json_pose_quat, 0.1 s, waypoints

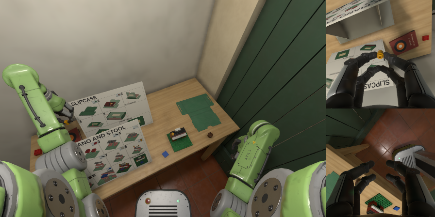R 337 -388 122, 0 -2 -100, -94 34 -1, 25, tips 19 -21 146, 18 20 147, -18 20 146, -18 -20 146. L 442 447 305, 0 0 -100, -10 100 0, 10, tips 19 12 146, 18 -14 146, -18 -5 145, -18 6 145. Base. Head 0 55. Camera 104 -1 867, 57 0 -82, 0 -100 0
{"right": {"position": [0.337, -0.388, 0.122], "rotation": [0.004, 0.576, -0.817, 0.007], "gripper": 0.025, "thumb": [0.019, -0.021, 0.146], "index": [0.018, 0.020, 0.147], "middle": [-0.018, 0.020, 0.146], "ring": [-0.018, -0.020, 0.146]}, "left": {"position": [0.442, 0.447, 0.305], "rotation": [0.000, 0.049, -0.999, 0.002], "gripper": 0.010, "thumb": [0.019, 0.012, 0.146], "index": [0.018, -0.014, 0.146], "middle": [-0.018, -0.005, 0.145], "ring": [-0.018, 0.006, 0.145]}, "base": [0.000, 0.000, 0.000], "head": [0.000, 0.961]}

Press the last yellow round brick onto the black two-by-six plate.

{"right": {"position": [0.338, -0.388, 0.121], "rotation": [0.005, 0.576, -0.817, 0.008], "ring": [-0.018, -0.019, 0.146]}, "left": {"position": [0.442, 0.447, 0.304], "rotation": [-0.001, 0.049, -0.999, 0.002], "gripper": 0.000, "thumb": [0.019, 0.001, 0.141], "index": [0.018, 0.001, 0.140], "middle": [-0.018, 0.010, 0.138], "ring": [-0.018, -0.008, 0.138]}, "base": [0.003, -0.005, -0.067], "head": [0.002, 0.960]}
